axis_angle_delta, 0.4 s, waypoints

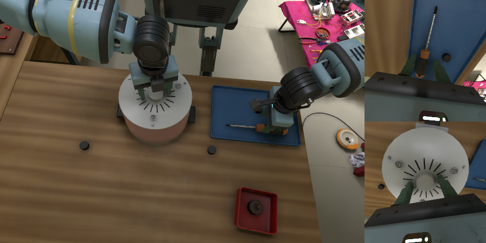R 382 -90 147, 0 0 -100, -36 93 0, 64. L 404 258 67, 0 0 -100, -100 2 0, 46. Base. Camera 718 -32 730, -40 4 -92, -7 100 7

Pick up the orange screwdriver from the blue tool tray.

right position: 0.0 0.0 3.9; rotation: -0.94 -0.29 -0.20 0.1
left position: 0.1 0.0 -4.1
base: 0.0 0.0 0.0
